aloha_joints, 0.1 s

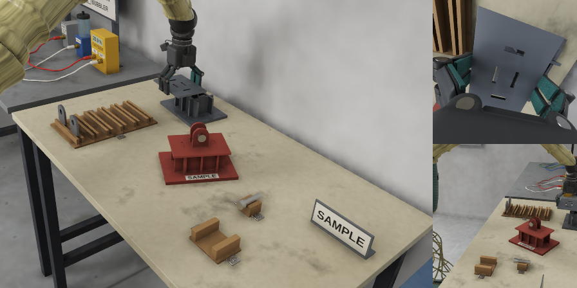R joints 122 4 10 74 -14 -50 -51, 912 -187 96, -1 -1 -100, 89 -47 0, 109. Torso joints 666. Base. Camera -286 -851 708, 79 34 -51, 44 -90 8
[2.134, 0.068, 0.171, 1.286, -0.244, -0.879, -0.893, 0.98, 0.666, 0.000, 0.000, 0.000]

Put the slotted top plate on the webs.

[2.131, 0.069, 0.170, 1.291, -0.246, -0.864, -0.892, 0.89, 0.666, 0.000, 0.000, 0.000]
